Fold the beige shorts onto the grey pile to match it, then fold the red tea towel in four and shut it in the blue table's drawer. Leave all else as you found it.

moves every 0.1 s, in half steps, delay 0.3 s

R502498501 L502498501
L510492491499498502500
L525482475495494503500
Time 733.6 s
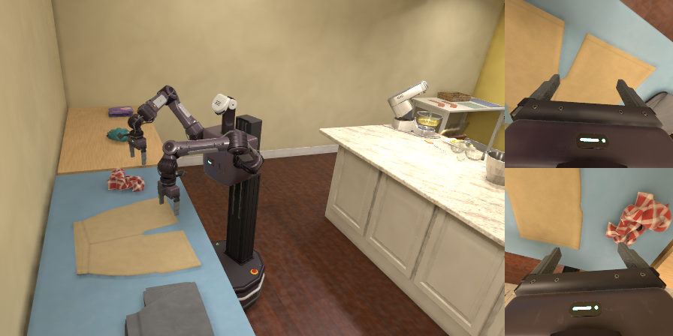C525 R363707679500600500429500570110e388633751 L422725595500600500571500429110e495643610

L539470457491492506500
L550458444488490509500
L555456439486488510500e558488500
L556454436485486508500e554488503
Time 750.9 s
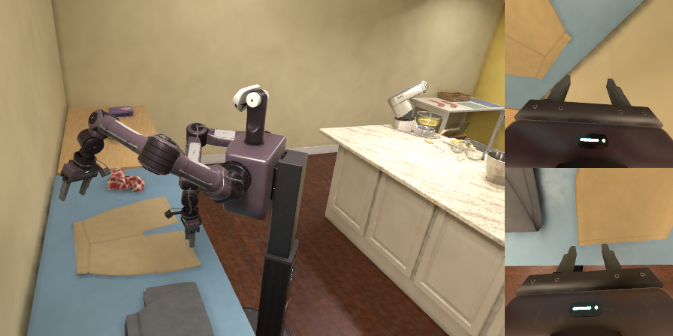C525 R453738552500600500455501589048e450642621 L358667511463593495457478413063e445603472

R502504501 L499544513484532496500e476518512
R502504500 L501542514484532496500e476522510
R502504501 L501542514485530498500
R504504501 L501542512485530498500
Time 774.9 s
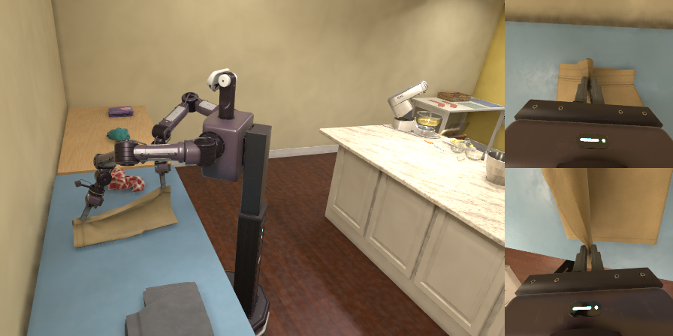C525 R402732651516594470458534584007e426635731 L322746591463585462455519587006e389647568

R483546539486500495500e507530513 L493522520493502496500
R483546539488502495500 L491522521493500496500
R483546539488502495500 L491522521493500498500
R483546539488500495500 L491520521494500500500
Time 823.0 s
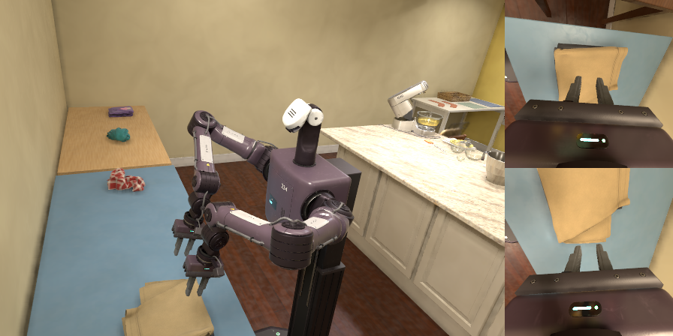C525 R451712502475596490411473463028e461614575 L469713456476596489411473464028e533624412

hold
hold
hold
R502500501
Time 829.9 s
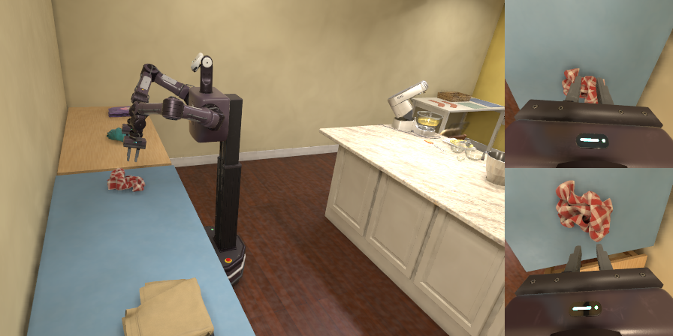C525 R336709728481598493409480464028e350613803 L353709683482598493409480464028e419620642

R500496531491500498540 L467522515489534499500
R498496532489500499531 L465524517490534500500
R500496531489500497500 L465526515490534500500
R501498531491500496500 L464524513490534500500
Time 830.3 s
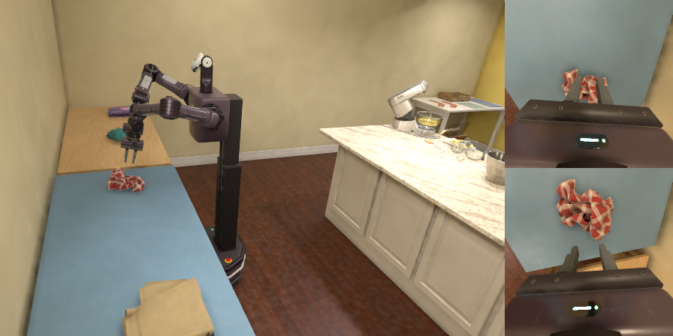C525 R335709733483598488409479465046e350614809 L348713684481598490404479481034e415620645

R501498531491500498500 L466524513487534499500
R500496531491500498500 L466526513488534501500e468506537
R500496531489500497500 L464524513490536500500e470506536
R501496531489500497500 L464524513490534500500
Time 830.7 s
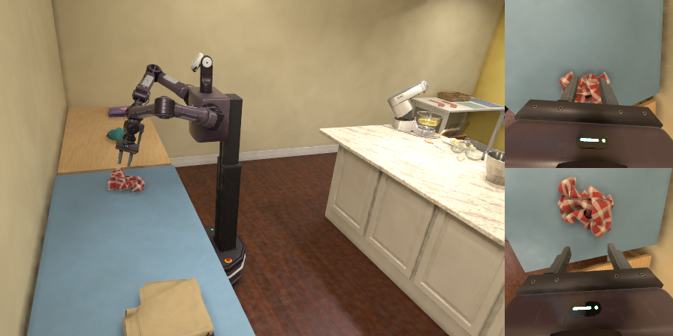C525 R335708740485597480408479466070e351617822 L339719688479597488402480508040e408622651

R499496529491500498500 L466524513490534500500
R499496529491500498500 L466524513489534499500
R501496529491500498500 L466524511489534499500
R501498529491500498500 L466526513490534500500
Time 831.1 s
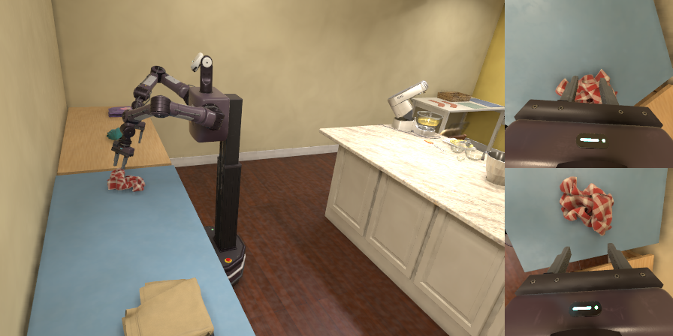C525 R334708747487595473408478468070e355620835 L331725691476596486408482536040e401623659

R501496529489500497500e527518543 L466526513490534500500
R501496529489500497500 L464524513490534500500
R501496529491500498500 L466524513490536500500
R501496531491500498500 L466524513490536500500e481532530
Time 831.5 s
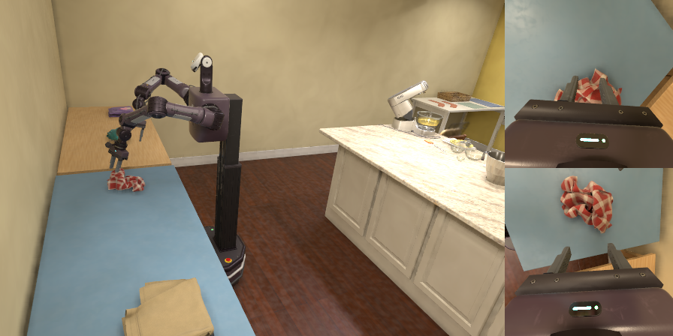C525 R334707753488593466407477470070e360625846 L322731694473595485421487560040e396627667

R501496529491498498500 L466524513490534500500e482538527
R501496529491500498500e529538534 L466524513490534500500e482540527
R501496529491500496500 L468522512490532500500e484546527
R501496522493500498500 L476518510492524500500e489536523
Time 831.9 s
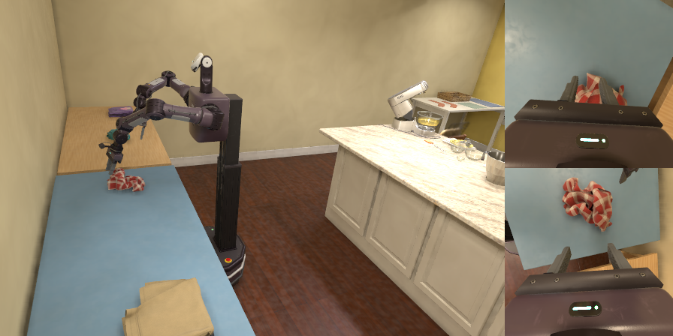C525 R333706760490590458407477471070e367631856 L314737697469594485441493580040e392632674

R501496512496500499500 L485510506494516500500e494528516
R503498503 L494502501498510500500e496514509
R502498500 L501500498
hold
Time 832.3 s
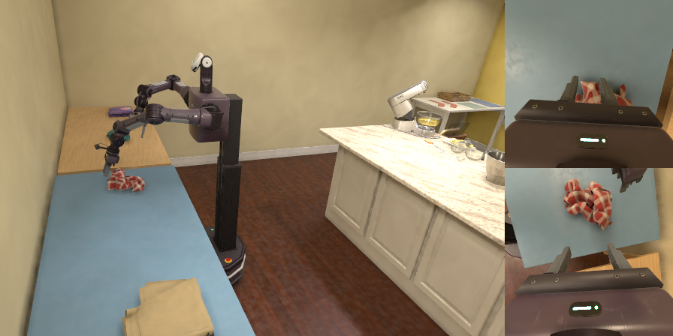C525 R333706766492588453407477473070e374638863 L307742700466593485459500591040e389639679

hold
hold
hold
R504498499 L506498499
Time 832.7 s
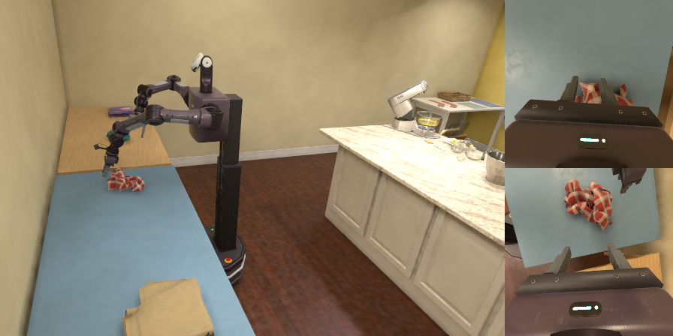C525 R333706766492588453407477473070e375639864 L306742700466593486462500592040e389641679

R505496497 L507498496
hold
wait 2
R495502495503492503476 L512488491499502502530
R487504489506482509500 L524478482497504505500e515490459
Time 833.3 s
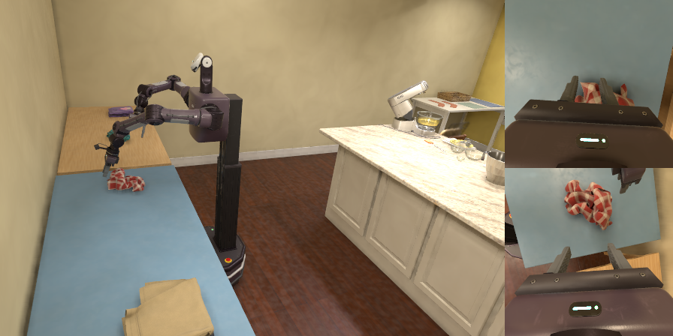C525 R333706766492588453407477473070e375639864 L307742699466593486462500592040e389640679

R483506482509476510500 L534468471498504507500e524484440
R480510476511472512500 L540464463498506509500e528474439
R476510477512468514500 L541460465498508509500e533468442
R475508482512468514500 L541460467498508509500e534468448
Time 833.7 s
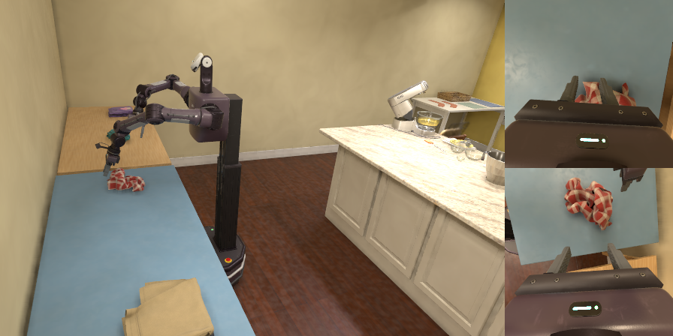C525 R331706765493588454409475466070e372637862 L309739698464592485463500593040e391638674

R475508482512468514500 L539460467496506509500
R477510481512468514500 L539460467496506509500
R477510481514468513500 L541462465498508509500
R474510480514470515500 L543462465498508509500
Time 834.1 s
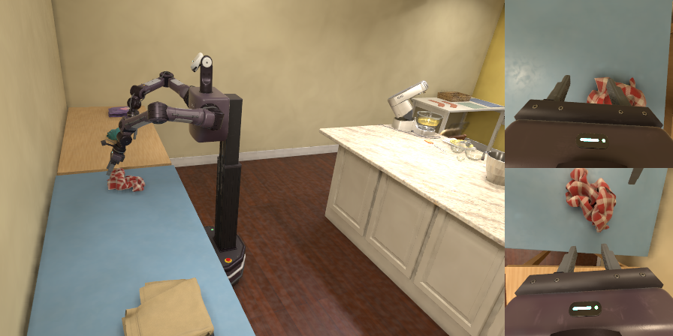C525 R325709760495592460423471443046e364631853 L317731690457589486468500595070e398631660

R474510478512470516500 L543462465496506509500
R476512477512468514500 L544462462496506509500e558490452
R477518475511468512500 L547464459499510511500e577506437
R478526470511468510500 L551466456500514515500e597524428
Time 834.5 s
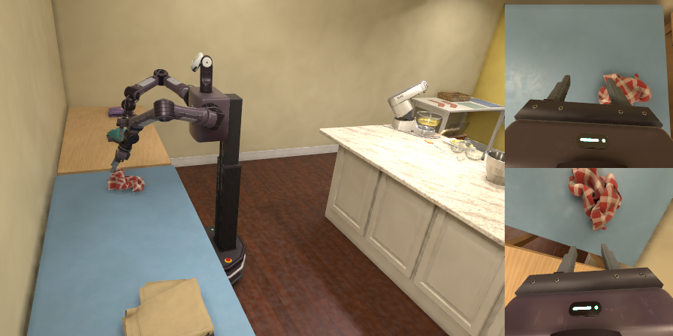C525 R319711756494595469443471423046e357626842 L326723682449585486473500596070e409624649

R479532466512466507500 L558466450499516521500e622540426
R481538464514466505500e469514425 L563468447500518523500e646558432
R482540461512468505500 L564470445501518522500e657562450
R483542463512466505500 L564470445500518523500e667560475
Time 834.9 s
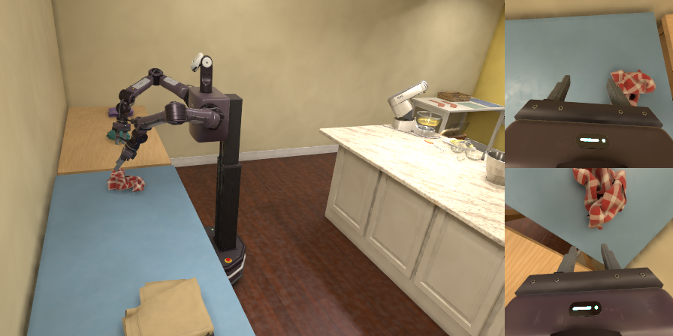C525 R313716750493597475466474409046e352624831 L336714674441580489481499598070e427625635

R481542466512466505500 L563468449500518523500e664568498
R479542466512468505500e486528421 L563468449500518523500
R477542467512468505500e489540422 L564468445500518523500
R479542464512466505500 L565468447500518523500
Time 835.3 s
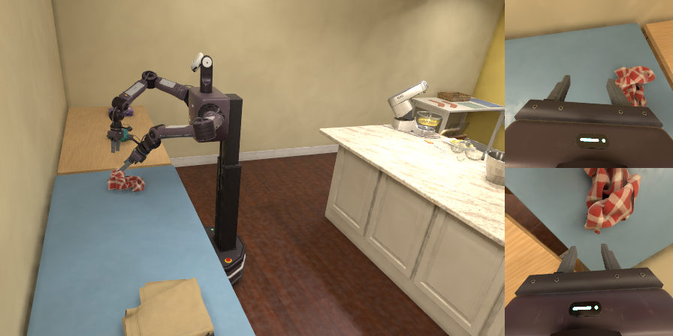C525 R308725742495598483493483402046e346627814 L350708661427568498495497600070e463638624

R479544464512466505500e500540419 L565470449500518523500
R480540468509468504500e505546422 L564472451500518523500
R484532477507476504500e508536440 L548478461500514516500
R490520486505484503500e508524457 L532484478499510511500
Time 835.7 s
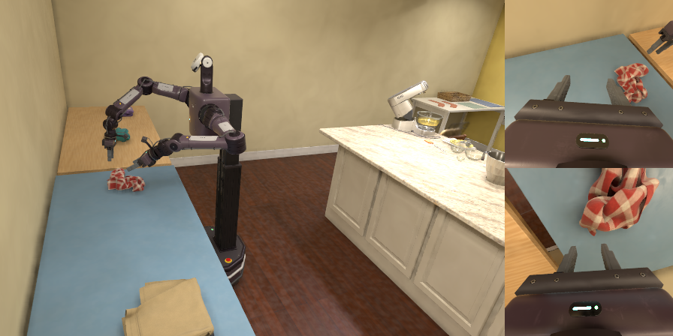C525 R303735733495600491519493402046e344633797 L364701649416554509509498600070e497652633

R495508495502492501500e504514476 L515490492
hold
L501498504
hold
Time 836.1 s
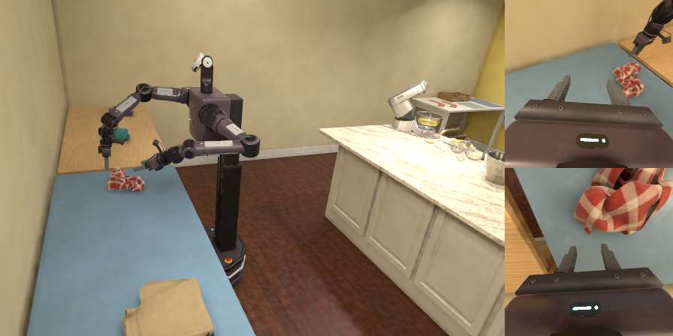C525 R300743727494600497538499407046e345640784 L375696640412543518520500598070e511658644

R502498501 L502498501
hold
L501498504
L499498504
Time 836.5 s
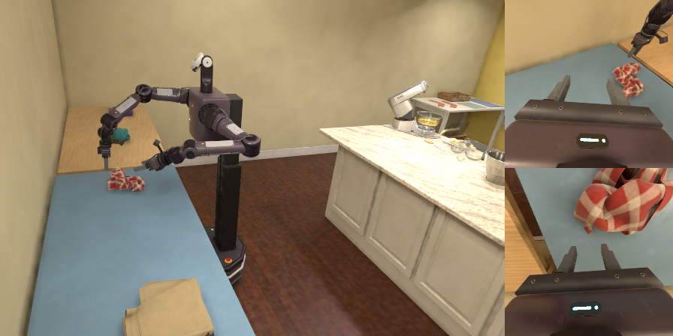C525 R299743727494600497539500408046e345641783 L375696640411543519521501598070e511658644

hold
hold
hold
R503504503 L490508519502496493480
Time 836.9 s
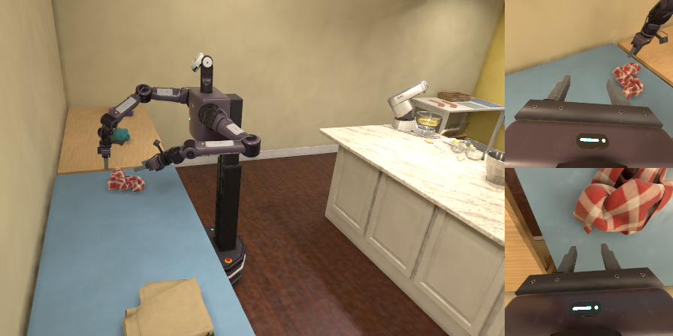C525 R299743727493600497539500408046e345641783 L375696640411543519521501598070e511658644

R503508503 L478518536504492483500
R503512503 L469528549503490472500
R503516503501500498500 L463534559504488468500
R503518503e503526487 L460536564504486466500
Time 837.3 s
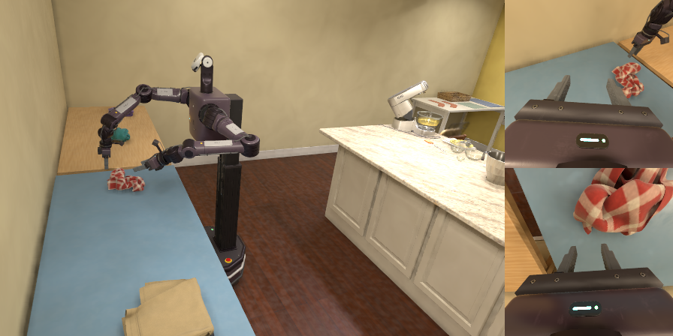C525 R299744727493600497539500408046e345641783 L373697642413546517519498598070e510658643

R503516503e499526494 L462536563504486466500
R506516507500500498500 L464536563506486467500
R505514505500500498500 L464534563506486466500
R505514505 L465534565506486466500
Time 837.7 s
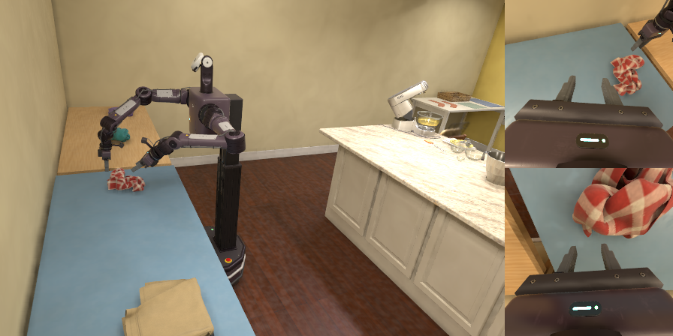C525 R300747727495600498539500408046e346644782 L365705655425566512508492599050e493650631

R505516503 L465534565506486466500
R503516503501500498500 L464536563506488467500e350460525
R505518505 L464536563505488470500
R507520504 L464542563505486472500
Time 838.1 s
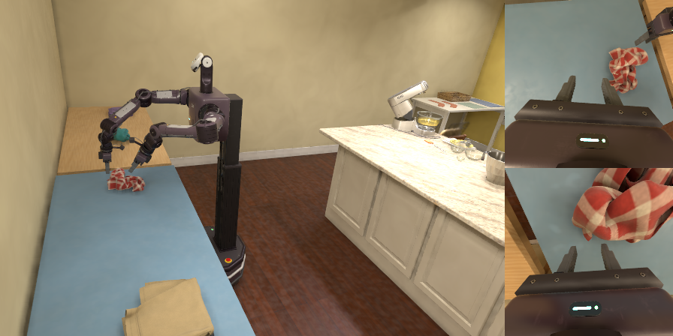C525 R300751727496600498539500408046e346647782 L356714668444582508494487599050e461638624

R507524504500500498500 L463546567506486476500
R505526503501500498500 L463548567506486476500
R505528503501500498500 L463550565506486476500
R505526503 L461550566506486476500
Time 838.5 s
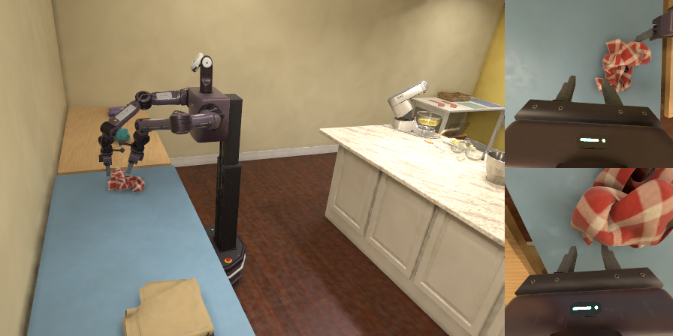C525 R301756727497600499539500408046e346650780 L347723682463593507481485597050e430632631

R507526504501500498500e516536480 L464546563507486478500
R505518503e515534478 L473534550504488483500
R507512502 L485522533503494489500
L496508516
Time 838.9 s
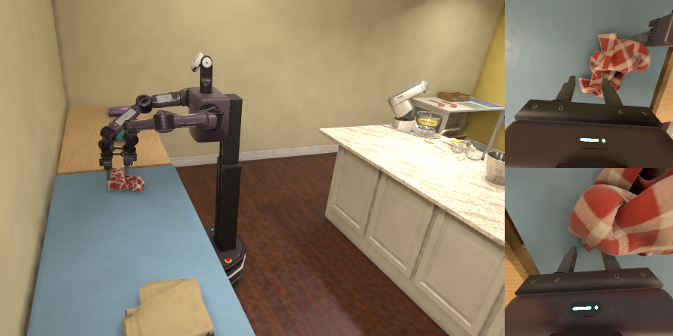C525 R301763728499600499539500408046e348655777 L339735696481598509467485593050e408638646

L501500504500498500500
hold
R503498503
hold
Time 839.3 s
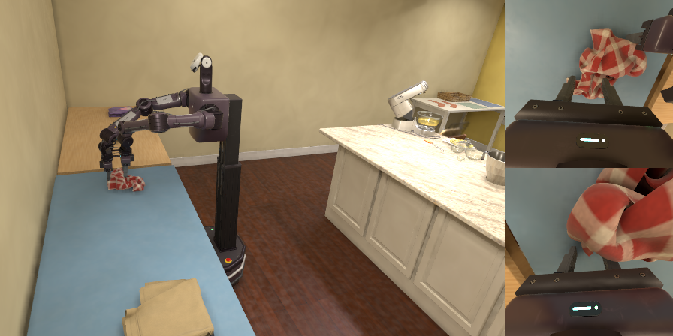C525 R302765728500600500539500408046e349659775 L335739703488599511462486591050e400642655

hold
hold
R505498505
hold
hold
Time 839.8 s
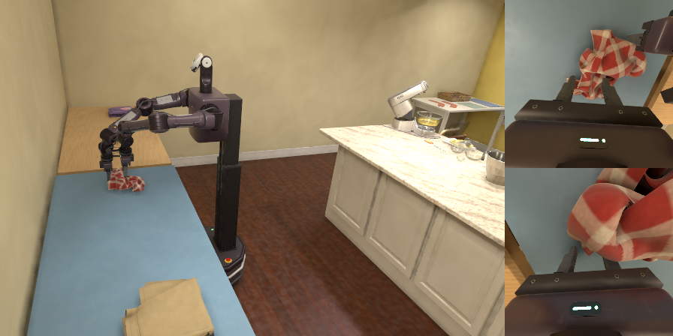C525 R302765728500600500539500408046e349659775 L335739702488599510461486591050e400642655

hold
L502508500499502496486
L502518500496502493500
R505498503 L502528501494500491500
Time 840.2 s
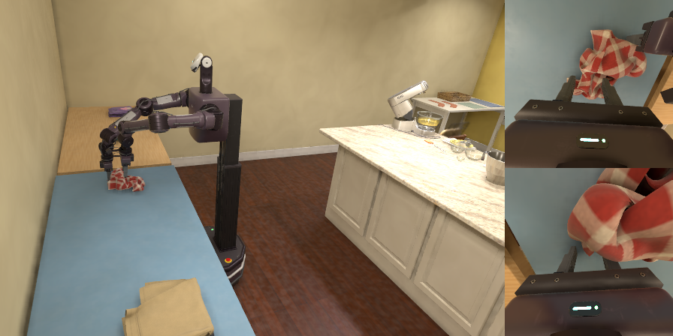C525 R302765728500600500539500408046e349659776 L335739702488599510462486591050e400642655

L505532503491500490500
L504534501491500490500
R505498503 L502534501494500491500
L504534501495500495500e484516533
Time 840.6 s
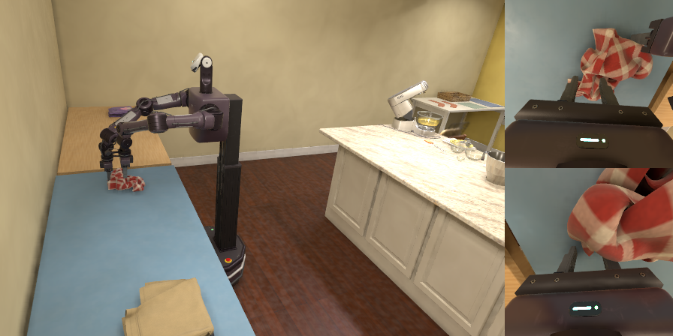C525 R302765728500600500539500408046e349659776 L335743702493599508462490592036e397644659

L504534499
R507498502 L502532501498500499500
L502532501498500499500
L502524501
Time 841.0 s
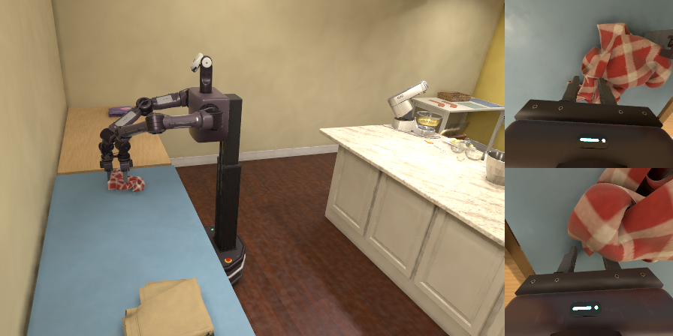C525 R302765728500600500539500408046e349659776 L335751703499600502461497592036e393647667

L502516501498500500500
L502506500
hold
hold
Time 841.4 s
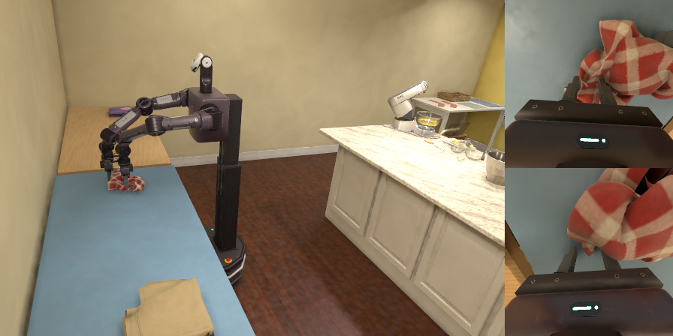C525 R302765728500600500539500408046e349659776 L335758703500600501461499592036e392652670

hold
hold
L502500500505500503500
L502502500512500505500
L502504500516500506500
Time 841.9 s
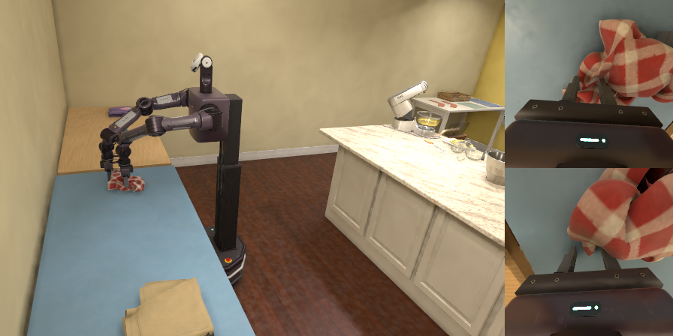C525 R302765728500600500539500408046e349659776 L335759703500600500461500592036e392652670

L502504500521502509500
L501504498523500511500
L500504498521500509500
L500504500516500506500
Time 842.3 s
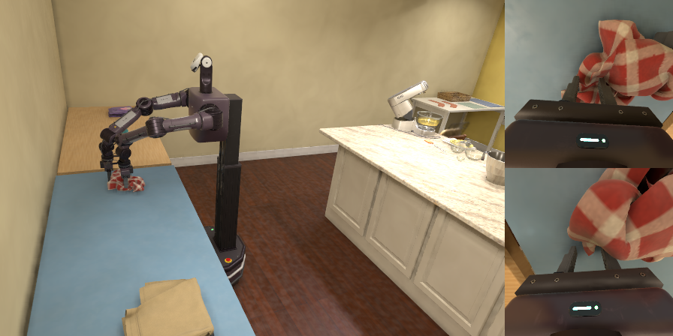C525 R302765728500600500539500408046e349659776 L335760703497600508462492592036e394653665

L502502501511500503500
L502500501505500503500
hold
hold
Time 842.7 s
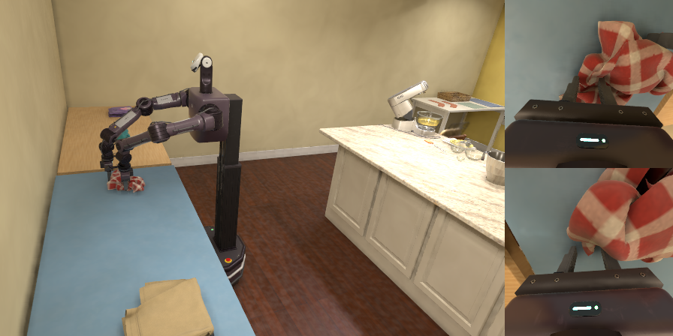C525 R302765728500600500539500408046e349659776 L335761702490597523463475589036e399656656

hold
R505498503500500500460 L502498501500500500490
R505498503500500500460 L502498501500500500490
R503498503500500500460 L502498501500500500490
hold
R505498503500500500469
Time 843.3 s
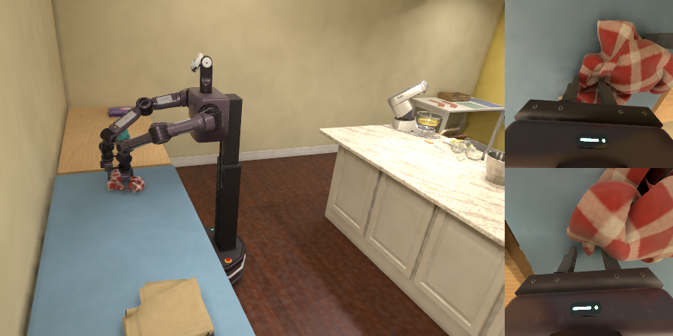C525 R302765728500600500539500408046e349659776 L335761702489596525463473589036e400656655

L502498500500500500490
L502498500500500500490
L502498501500500500492
L502500501500500500492
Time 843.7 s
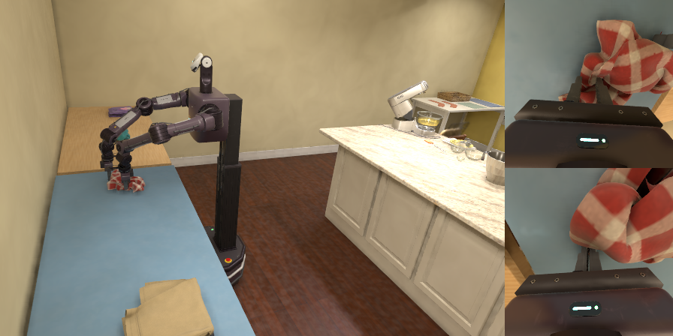C525 R302765728500600500539500408002e349659776 L335761702489596525463473589019e400656655

hold
L502500501500500500495
hold
hold
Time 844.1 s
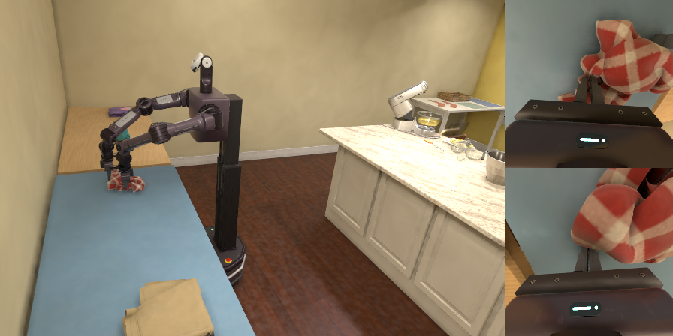C525 R302765728500600500539500408002e348659776 L335761702489596525463473589006e400656655

L502498500
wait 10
R498486507497500503500 L503484497
R489472515491500506500 L506466492499500502500
R483462523487500507500 L507452488499498504500
R483454523486502510500 L509446487
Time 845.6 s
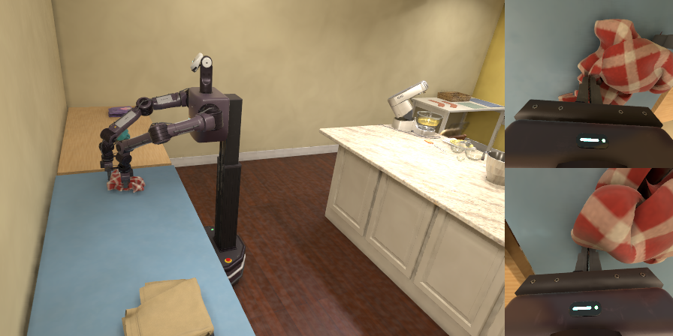C525 R302765728500600500539500408002e348659776 L335761702490596525463473589002e400656655

R487446522486502510500 L509440485499498502500
R493444520487500507500 L508440483
R500442516491500506500 L510444481497500503500
R508442515493500506500 L508446483495498505500e515464484
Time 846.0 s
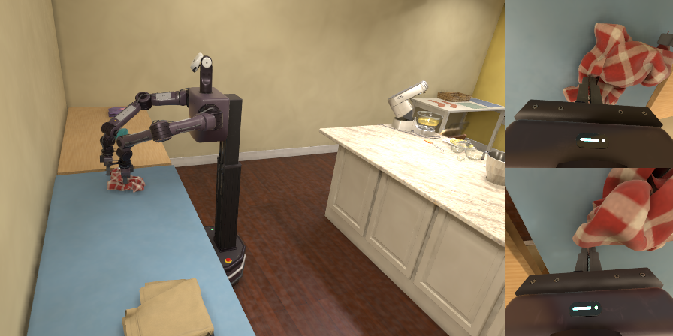C525 R298758732494599492538495408002e344652790 L336752700487596525463472589002e404651650

R514440513493502504500 L508448483496498507500
R516440513493502504500 L508448482495498505500
R516442515495500503500 L506448482495498505500
R514442513495500503500 L506448484495498505500
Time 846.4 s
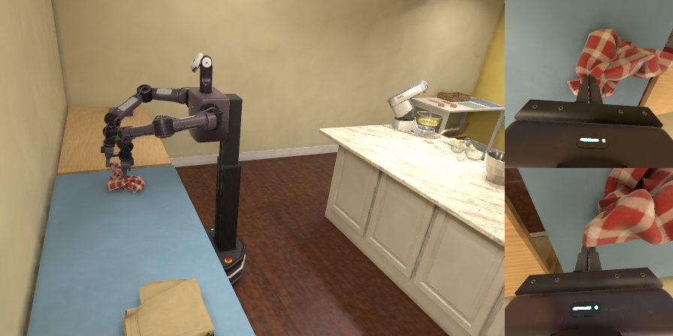C525 R298745736488598484539490408002e343644804 L337739696484596522463473589002e408643645

R514442513495502503500 L508450483495498505500
R514440515495502503500 L508448482495498505500
R516440513495500503500 L508448483495500505500
R516440513495500503500 L508448483495500503500
